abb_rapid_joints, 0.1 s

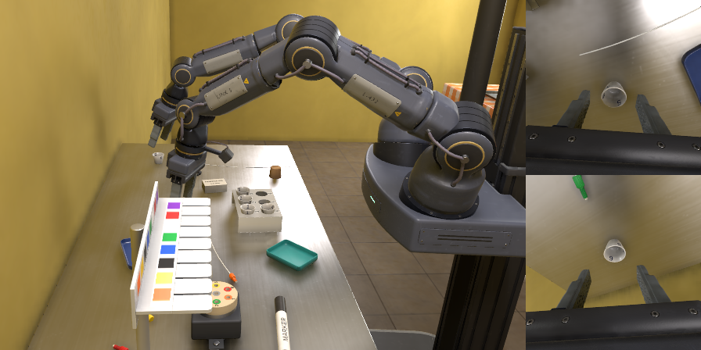R joints 1 67 -7 44 -23 48 24, 744 -274 75, 35 -11 -93, 31 95 0, 62. L joints -12 66 3 65 -30 48 14, 630 46 39, 16 -5 -99, 30 95 0, 62. Torso joints 526. Base. Camera 463 1119 564, -2 -92 -39, -100 0 5
T_ROB_R: MoveAbsJ [1.3,67.1,-7.5,43.5,-23.4,48.1,23.8], vmax, fine, tool0;
T_ROB_R: g_MoveTo 61.8;
T_ROB_L: MoveAbsJ [-12.0,65.9,3.4,64.6,-29.8,47.8,13.9], vmax, fine, tool0;
T_ROB_L: g_MoveTo 61.9;
Set_torso [525.8];
Set_base [0.0,0.0,0.0];

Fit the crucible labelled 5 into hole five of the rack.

T_ROB_L: MoveAbsJ [-12.0,66.3,3.0,64.8,-30.1,46.8,14.3], vmax, fine, tool0;
T_ROB_L: g_MoveTo 21.9;
Set_base [0.1,0.1,0.0];
